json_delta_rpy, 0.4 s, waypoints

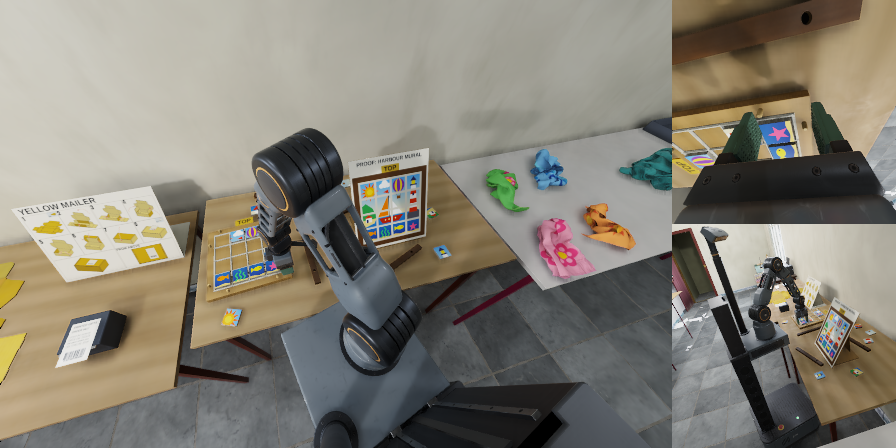R 403 107 62, 0 0 -100, -98 19 0, 62. Base. Camera 5 131 753, 53 -29 -80, -48 -88 0

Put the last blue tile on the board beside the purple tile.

{"arm": {"position": {"x": -60.6, "y": -153.0, "z": -0.9}, "rotation": {"roll": -0.3, "pitch": 0.1, "yaw": 0.0}}, "base": {"forward": 0.1, "left": 0.0, "turn_left": 0.0}}
